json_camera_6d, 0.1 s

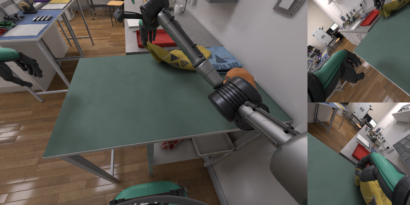R -41 -267 560, -5 44 89, -18 -88 43, 0, tips 17 46 121, 20 61 125, 4 58 125, -13 54 122, -27 56 109. L -404 -80 412, 3 49 87, -27 85 -46, 27, tips 15 -26 125, 21 -67 125, 4 -68 125, -13 -68 121, -28 -70 109. Base. Head -8 45. Camera 1298, 2 -62 -78
{"right": {"position": [-0.041, -0.267, 0.560], "rotation": [-0.982, 0.142, -0.124, -0.182, -0.884, 0.430], "gripper": 0.000, "thumb": [0.017, 0.046, 0.121], "index": [0.020, 0.061, 0.125], "middle": [0.004, 0.058, 0.125], "ring": [-0.013, 0.054, 0.122], "little": [-0.027, 0.056, 0.109]}, "left": {"position": [-0.404, -0.080, 0.412], "rotation": [0.963, 0.219, -0.158, -0.268, 0.845, -0.462], "gripper": 0.027, "thumb": [0.015, -0.026, 0.125], "index": [0.021, -0.067, 0.125], "middle": [0.004, -0.068, 0.125], "ring": [-0.013, -0.068, 0.121], "little": [-0.028, -0.070, 0.109]}, "base": [0.000, 0.000, 0.000], "head": [-0.140, 0.785]}

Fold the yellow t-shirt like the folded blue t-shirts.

{"right": {"position": [-0.048, -0.282, 0.534], "rotation": [-0.977, 0.163, -0.140, -0.208, -0.880, 0.427], "gripper": 0.000, "thumb": [0.018, 0.066, 0.111], "index": [0.020, 0.043, 0.118], "middle": [0.004, 0.051, 0.121], "ring": [-0.013, 0.055, 0.122], "little": [-0.027, 0.056, 0.109]}, "left": {"position": [-0.404, -0.080, 0.412], "rotation": [0.963, 0.219, -0.158, -0.268, 0.845, -0.462], "gripper": 0.027, "thumb": [0.015, -0.025, 0.125], "index": [0.021, -0.067, 0.125], "middle": [0.004, -0.068, 0.125], "ring": [-0.013, -0.067, 0.121], "little": [-0.027, -0.069, 0.109]}, "base": [0.000, 0.000, 0.000], "head": [-0.142, 0.785]}
